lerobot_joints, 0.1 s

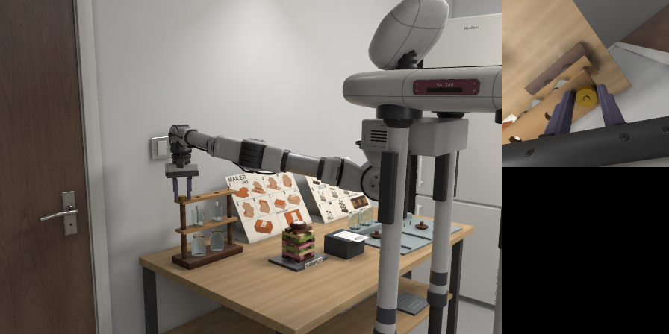R joints -37 100 93 42 80 95 20, 905 186 1040, 0 0 -100, 44 90 0, 34. Torso joints 682. Base. Camera -401 1156 1419, 69 -70 -17, -71 -70 -1
{"j1.pos": -37.1, "j2.pos": 100.2, "j3.pos": 93.3, "j4.pos": 42.4, "j5.pos": 80.5, "j6.pos": 95.1, "j7.pos": 20.4, "grip.pos": 31, "t1.pos": 682.1, "forward.pos": 0.0, "left.pos": 0.0, "turn_left.pos": 0.0}

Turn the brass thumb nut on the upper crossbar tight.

{"j1.pos": -37.1, "j2.pos": 100.2, "j3.pos": 93.3, "j4.pos": 42.2, "j5.pos": 80.4, "j6.pos": 95.2, "j7.pos": 20.5, "grip.pos": 0, "t1.pos": 682.1, "forward.pos": 0.0, "left.pos": 0.0, "turn_left.pos": 0.0}
